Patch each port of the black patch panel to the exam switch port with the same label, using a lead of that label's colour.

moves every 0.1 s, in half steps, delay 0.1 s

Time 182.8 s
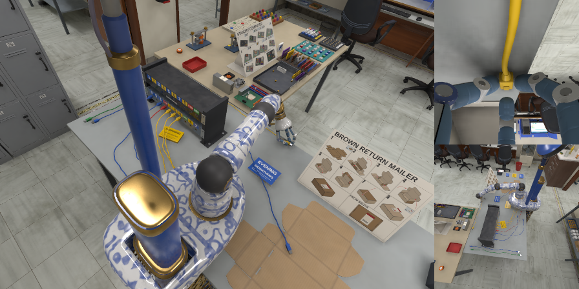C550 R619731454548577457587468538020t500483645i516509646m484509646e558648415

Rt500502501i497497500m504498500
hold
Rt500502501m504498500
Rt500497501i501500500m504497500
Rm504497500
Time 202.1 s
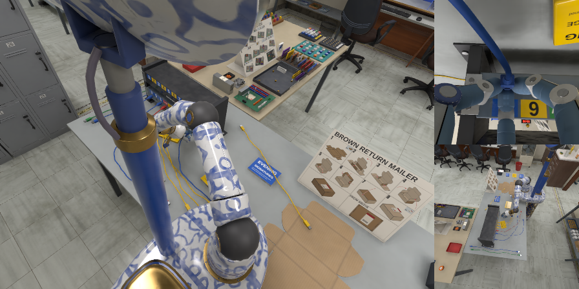C550 R484714445549571551458468585005t500487645i512508645m496502645e500616372

Rt501511494
Rt501511494m505495496
Rt501512494i489488492
hold
R500500500
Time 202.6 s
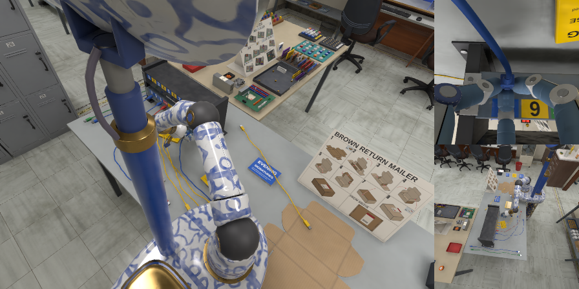C550 R485714445549571551458468585006t500487645i512508645m495502645e501616372

R505500504
R509500509503500501500
R515502512504500500500
R516502514t501512494m505496497
R514500515
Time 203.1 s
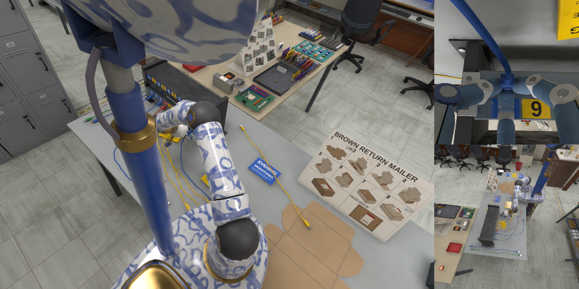C550 R486714447549570552458466584006t500486645i512508645m495502645e501617373

R513498512
R509500509
R509500509t501514492i486487490m506495495
Rt501515491i484486488m508494494
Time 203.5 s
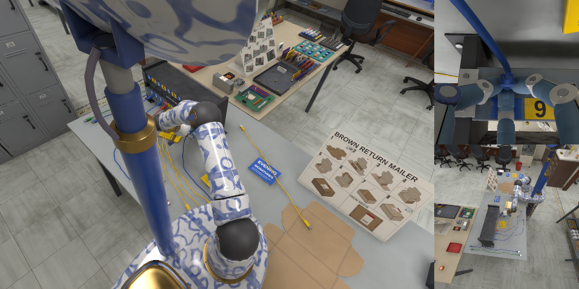C550 R488714449549570552458466584006t500486645i513507645m496501645e502617373

Rt501517490i483485487m510493492
Rt501517490m510493493
Rt501516491i483485487
Rt501512494i486489491m507495495
R500502500t500504498i495496497m502498498
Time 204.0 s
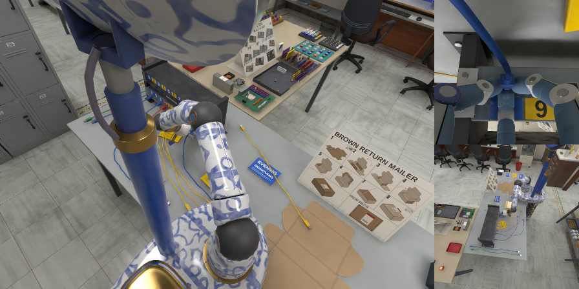C550 R489714450549570552458466584005t500487645i512507645m496501645e503617373

R498502496t500499500i501500500m499500500
R498500496t500499500i501500500m499501500
R495500496t500498500i502500500m498501500
R490500489i501500500
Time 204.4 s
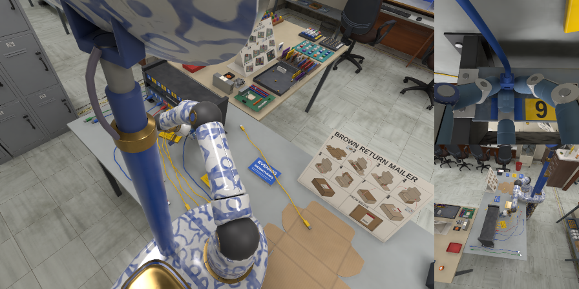C550 R489714450549570552458466584009t500485645i514509646m495502645e503617373

R486500485
R486500485
R487502488
R492502493
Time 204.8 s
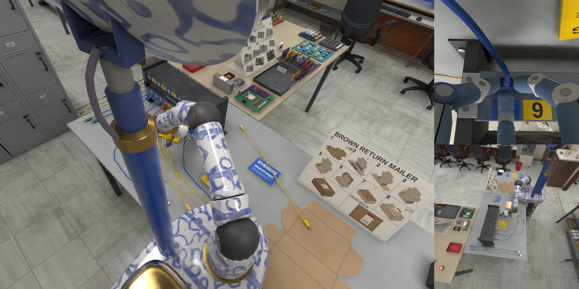C550 R486714447549570552458466584011t500483645i515509646m493503645e501617373

Rt500501500i499499500
Rt500503500
hold
Rt500499502i499500501m498502501
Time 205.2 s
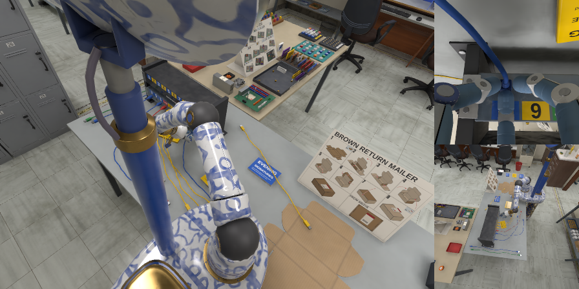C550 R485715446549570552458466584010t500485645i514508646m493503645e500617373

Rt500502502i497499501
hold
Rt500505500i496497500
Rt500501500i496497500
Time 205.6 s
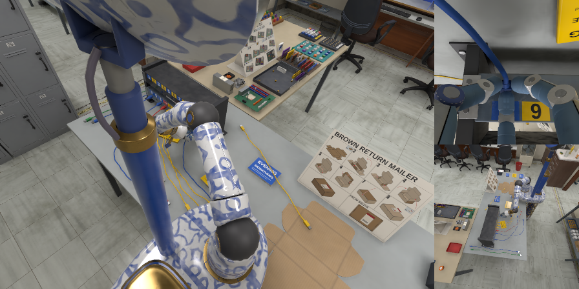C550 R485715446549570552458466584009t500487647i512507647m491505646e500617373

Ri496497500
Rt500502499i499499499m501500500
Rt500514493i486492490m514492491
Rt500525485i474485478m526485479
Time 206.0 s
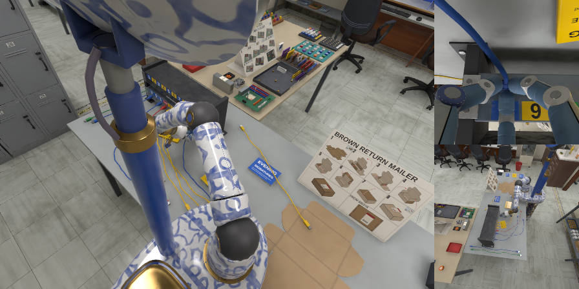C550 R485715446549570552458466584007t500487647i510505647m491505646e500617373

Rt500528481i468482471m531482472
Rt500521486i474485478m523487480
R505502504t500521486i473485477m523486480
R509502509i472485476
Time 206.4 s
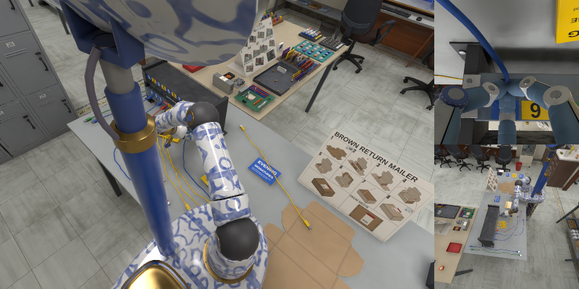C550 R485715446549570552458466584000t500493645i508504645m497503643e500617372

R514502513t500522485i471484475m524485479
R516502519502500499500t500523484i470484474m525485477
R518502522t500524483i470483473
R519502524i469483472m526485476
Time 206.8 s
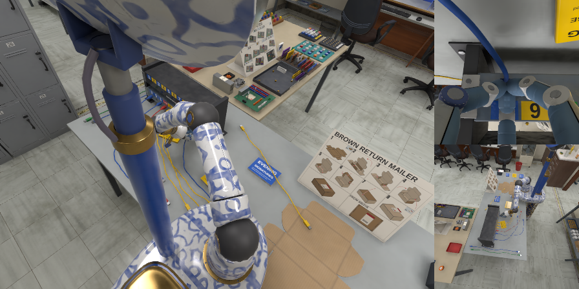C550 R485715446548570552458466584000t500492645i508503645m497502642e501617373

R521502523t500526482i468483471m526485475
hold
R520504521
hold
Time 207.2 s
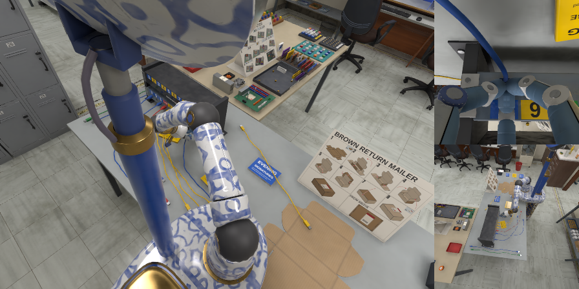C550 R485714447548570552459466584000t500491645i508502645m498501642e501617373

hold
R520506521
R520506521
R521506523
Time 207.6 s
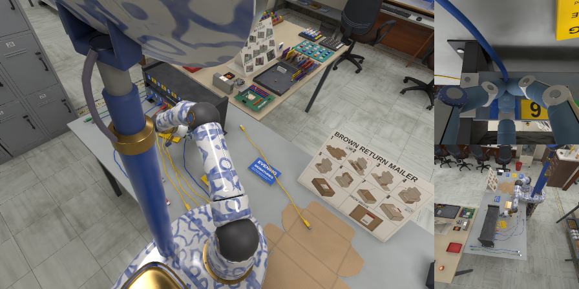C550 R486714447548570552459466584000t500491645i508502645m498501642e501617373

hold
R521506523
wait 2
R516506519t500524484i471485475m523487479
R511504512t500511493i484493489m510494492
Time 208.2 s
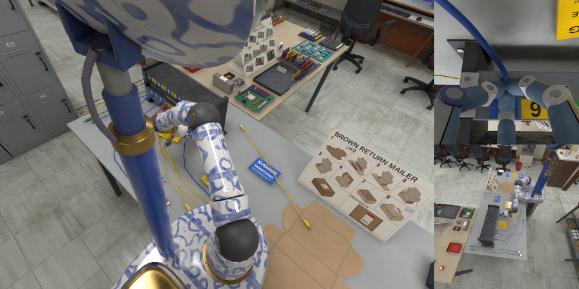C550 R486714447548571552459466585000t500491645i508502645m498501642e501618373

R501502502t500496500i502503499m492504502
R489498488502498499500t500490502i508507502m486508505
R475490473502496499500t500488502m487508504
R464478460500494500500t500492502
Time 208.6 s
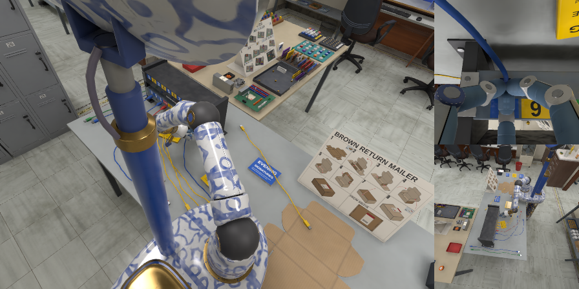C550 R485714447549570552459466584004t500488645i509504644m493504643e501617373

R460464453500490500500
R463456449498484501500
R480458443498480501500t500501500
R508470437498480501500
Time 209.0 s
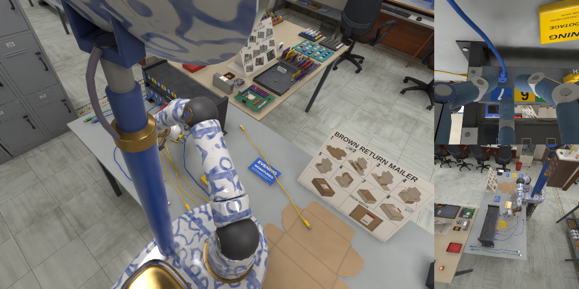C550 R477707437544570556452466580022t500480647i516509647m484510646e499608368

R545486430498478501500
R575502423498474501500
R597512421496474502500
R600516428496474502500
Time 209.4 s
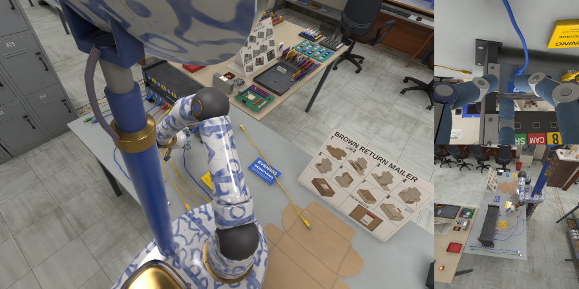C550 R484703422532570563438465570022t500481647i516509647m483510646e507593360

R600516453496474500500
R595514488496474500500
R592510534496474500500
R586508571496474502500
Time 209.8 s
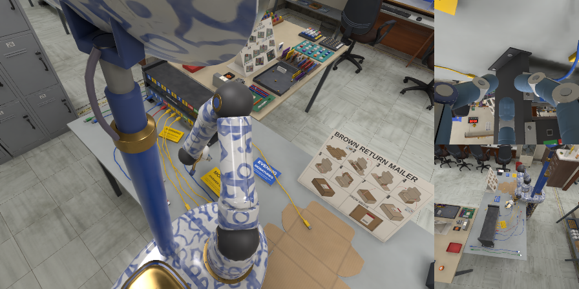C550 R505707412519572567426466558022t500481647i516509647m483510646e520586355

R586508593498472501500e589518515
R588508601497472499500e591526516
R587504604498472501500
R584504603500472500500
